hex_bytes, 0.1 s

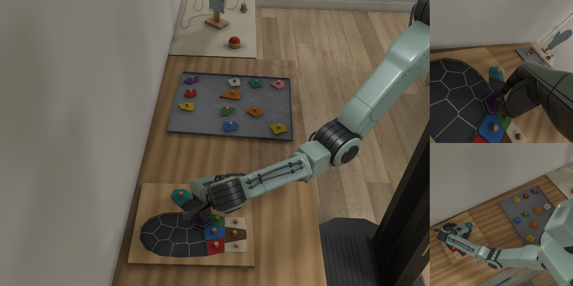R -27 999 740, -1 100 3, -34 -3 94, 0, tips 19 42 149, 21 70 150, 8 52 86, -13 49 76. Base. Camera 1046, 1 70 72, 100 -1 0

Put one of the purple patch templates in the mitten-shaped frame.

8098108057FF7FE81CFF2800800800800800800800800800800800800800800800
